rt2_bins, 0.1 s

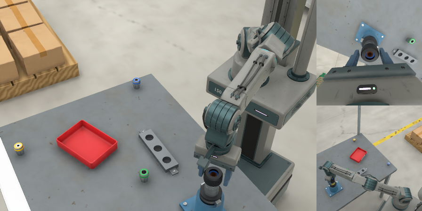R 670 245 193, 0 0 -100, 25 -97 0, 61. Base. Camera 1307 595 1096, -56 -48 -67, -65 76 0

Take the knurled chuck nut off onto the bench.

0 128 128 128 128 128 128 113 128 128 128
